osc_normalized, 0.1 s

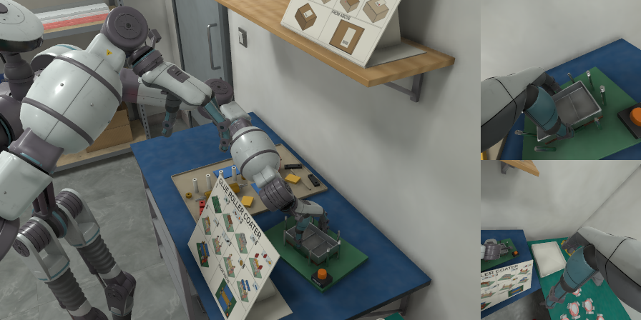R 637 -106 646, 0 0 -100, 100 0 0, 119, tips 21 -14 152, 30 130 154, 6 130 155. L 813 265 65, 7 -3 -100, -52 -86 -1, 95, tips 22 -2 154, 30 -117 156, 5 -117 155. Base. Camera 1058 -808 1118, -34 76 -56, 92 38 -6

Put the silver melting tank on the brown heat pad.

[0.000, 0.000, 0.000, 0.000, 0.000, 0.000, -1.00, 0.000, 0.000, 0.000, 0.000, 0.000, 0.000, 0.000, 0.000, 0.000, 0.003, 0.001, 0.008, 0.000, 0.000, 0.000, -0.35, 0.000, 0.000, 0.000, 0.000, 0.000, 0.000, 0.000, 0.000, 0.000, 0.000, 0.000, 0.000]
